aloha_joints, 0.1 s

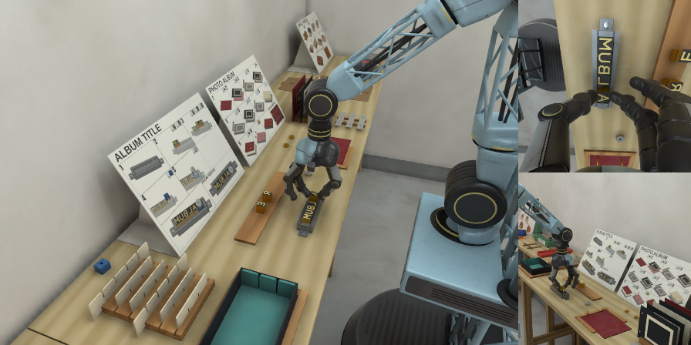R joints -2 -1 12 133 0 48 7, 451 94 63, -1 0 -100, 99 10 -1, 19, tips 0 -24 176, 30 51 178, 0 18 179, -30 51 178. Torso joints 300. Base. Camera 209 931 681, 38 -75 -54, -90 -44 0
[-0.028, -0.015, 0.205, 2.329, 0.006, 0.834, 0.127, 0.12, 0.000, -0.024, 0.176, 0.030, 0.051, 0.178, 0.000, 0.018, 0.179, -0.030, 0.051, 0.178, 0.300, 0.000, 0.000, 0.000]

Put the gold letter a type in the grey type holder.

[-0.031, -0.008, 0.208, 2.331, 0.004, 0.827, 0.134, 0.03, 0.000, -0.014, 0.173, 0.030, 0.051, 0.178, 0.000, 0.004, 0.173, -0.030, 0.051, 0.178, 0.300, 0.000, 0.000, 0.000]
